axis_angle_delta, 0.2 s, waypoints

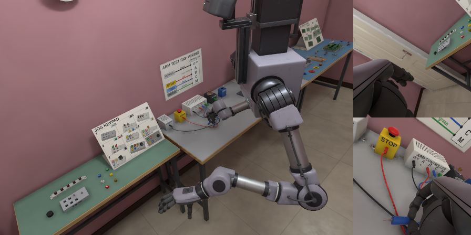R 191 -423 66, 2 2 -100, 27 -96 -1, 0, tips 14 36 108, 21 51 110, 5 44 67, -12 41 60, -27 38 54. L 442 383 263, 43 27 -86, -89 26 -37, 96, tips 15 12 123, 26 -105 124, 5 -106 125, -16 -106 122, -40 -102 103. Base. Camera 351 886 1067, 5 -82 -58, -99 2 -12

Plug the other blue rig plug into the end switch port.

right position: -1.6 -4.9 0.1; rotation: 0.00 0.00 -1.00 10.1; gripper: 0.1; thumb: 0.2 0.5 -0.2; index: -0.1 -0.5 -0.3; middle: 0.0 0.0 0.2; ring: 0.0 0.0 0.1; little: 0.0 0.0 0.0
left position: 0.0 0.0 0.0; rotation: -0.23 0.70 0.67 0.7
base: 0.0 0.0 0.0
